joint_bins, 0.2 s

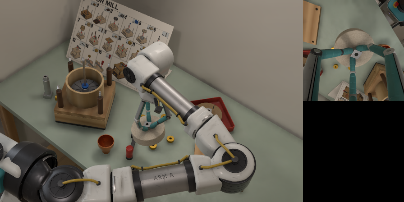R joints 110 56 -88 130 104 -96 -26, 481 -196 189, 0 0 -100, -19 98 0, 12, tips 0 -7 195, 14 6 198, -14 6 198. Torso joints 257. Camera -316 -581 1272, 61 29 -74, 50 -86 7

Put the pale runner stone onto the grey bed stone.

133 104 134 113 137 124 135 39 128 127 129 128 128 128 129 128 128 128
